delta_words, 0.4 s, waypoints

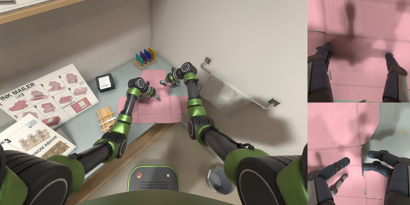R 111 735 608, -10 96 26, 100 10 2, 31, tips 0 -28 130, 12 27 131, -12 14 121. L -32 784 516, -1 98 17, 100 1 2, 126, tips 0 75 145, 12 -74 147, -12 -75 146. Base. Head 0 58. Camera 801, 0 85 53, 100 0 0

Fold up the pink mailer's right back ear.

R left 53 down 21 near 2 tipleft 1 open 3t500500499i500500500m500506510 L left 1 down 10 tipaway 0 close 8t500499501m500515505 B500500500
